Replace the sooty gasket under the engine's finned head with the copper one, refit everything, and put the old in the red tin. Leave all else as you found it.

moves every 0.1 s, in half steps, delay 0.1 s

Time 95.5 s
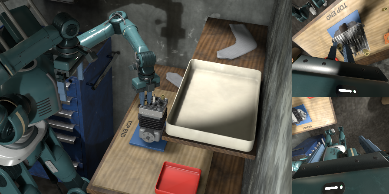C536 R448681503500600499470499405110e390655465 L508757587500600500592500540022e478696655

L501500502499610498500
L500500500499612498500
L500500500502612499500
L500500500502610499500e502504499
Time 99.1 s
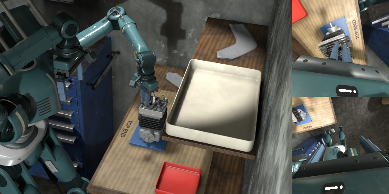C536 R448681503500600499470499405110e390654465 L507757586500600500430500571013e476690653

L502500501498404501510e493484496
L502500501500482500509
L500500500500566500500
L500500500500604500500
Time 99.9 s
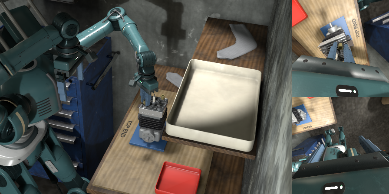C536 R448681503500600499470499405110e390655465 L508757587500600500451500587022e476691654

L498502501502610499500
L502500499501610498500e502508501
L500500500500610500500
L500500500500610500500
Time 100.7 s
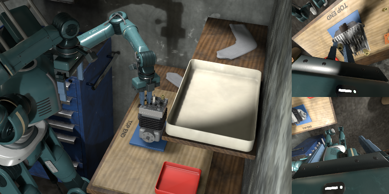C536 R448681503500600499470499405110e390655465 L508757587500600500592500540022e478696655

L500500500500610500500e502508501
L500500500500612500500
L500500500502610499500
L500502500502610499500e502508499
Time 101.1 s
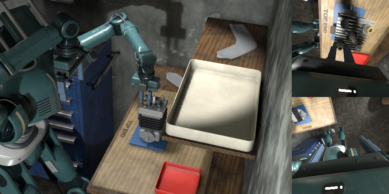C536 R448681503500600499470499405110e390654465 L508757586500600500591500458022e478699655

L500500500500612500500
L500498500500612500500
L500500500500612500500e502508501
L500502500501610498500
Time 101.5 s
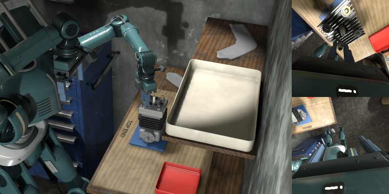C536 R448681503500600499470499405110e390655465 L508757587500600500530500405022e479701656

L500500500499610498500
L500500500500610500500e502506499
L500500500502602499500
L500500500502564499500
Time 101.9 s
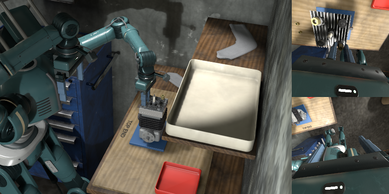C536 R448681503500600499470499405110e390655465 L508757587500600500449500414022e479703656

L500500500500524500500
L500500500
hold
L500500500500492500478
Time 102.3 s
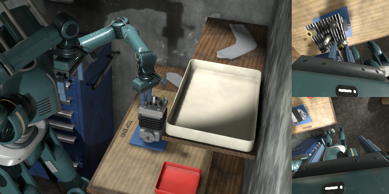C536 R448681503500600499470499405110e390654465 L508757587500600500426500432022e479703656

L500500500500452500500
L500500500500410500500e498490499
L500500500500392500500
L500500500500390500500
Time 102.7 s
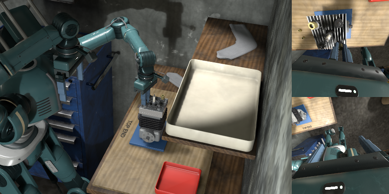C536 R448681503500600499470499405110e390655465 L508757587500600500454500411013e479702656

L500500500498390501500e498490499
L500500500498390501500
L500500500498388501500
L500500500498388501500e496488501
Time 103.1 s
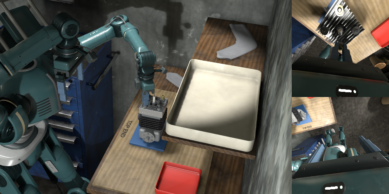C536 R448681503500600499470499405110e390655465 L508757587500600500534500406013e479700655

L502500499498388501500
L502500499498390501500
L502500499496390501500
L502500499496388501500e494486502
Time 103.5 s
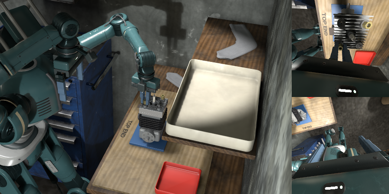C536 R448681503500600499470499405110e390655465 L508757587500600501593500463013e479698655

L502500499498388499500
L502500499498388499500
L502500499498390501500
L502500499498390501500
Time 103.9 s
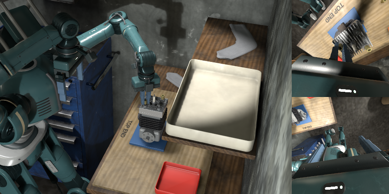C536 R448681503500600499470499405110e390655465 L508757587500600500589500545013e478696655

L502500499500390500500e496486499
L502500499500390500500
L502500499498388501500
L502500499498388501500e495484497
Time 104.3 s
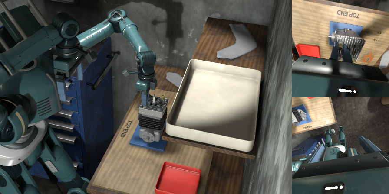C536 R448681503500600499470499405110e390655465 L508757587500600500527500596013e477694654

L502500499498390501500
L502500499498390501500
L502500499498388501500
L502500499498388501500e495482495
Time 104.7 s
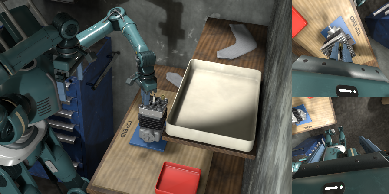C536 R448681503500600499470499405110e390655465 L508757587500600501447499585013e476691653

L502500499498388501500
L502500499498404501510
L502500499498482499509
L500500500499564498500
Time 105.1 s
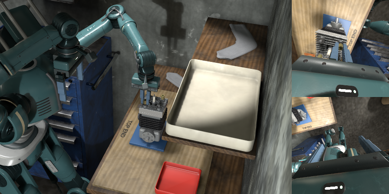C536 R448681503500600499470499405110e390654465 L508756587500600501402500521015e476687652

L498502501500604500500
L500500500500612500500e503512503
L500500500500612500500
L500500500501612498500
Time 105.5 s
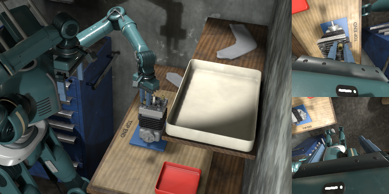C536 R448681503500600499470499405110e390655465 L508757587500600500434500575022e476690653

L500500500501610498500
L500500500500610500500e503512503
L500500500500612500500
L500500500502612499500
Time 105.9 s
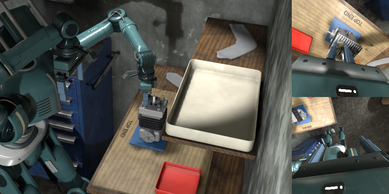C536 R448681503500600499470499405110e390655465 L508756586500600500511500599022e477693654

L500500500502610499500e502508501
L500502500500612500500
L500500500500612500500
L500500500500610500500e501508504
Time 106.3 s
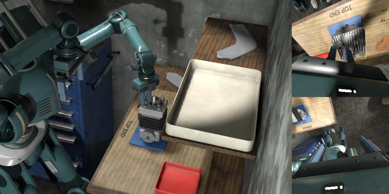C536 R448681503500600499470499405110e390655465 L508757586500600500581500558022e478696655

L500500500499610498500
L500500500499612498500
L500500500502612499500
L500500500502610499500e502506499
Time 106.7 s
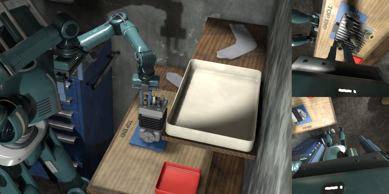C536 R448681503500600499470499405110e390655465 L508757586500600499598500478022e478698655

L500500500500610500500
L500500500500612500500
L500500500500612500500e502508501
L500500500501610498500
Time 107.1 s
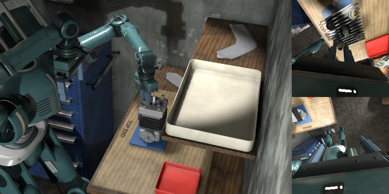C536 R448681503500600499470499405110e390655465 L508757587500600500549500413022e479701656

L500500500501610498500
L500500500500612500500e502506499
L500500500500612500500
L500500500502596499478
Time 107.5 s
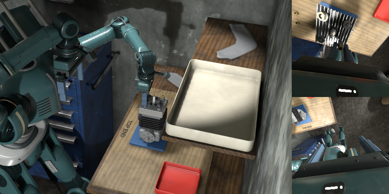C536 R448681503500600499470499405110e390655465 L508757587500600500468500405022e479702656

L498500501502518499500
L500500500500436500500e498494501
L500500500498396501500
L500500500498388501500e498490499
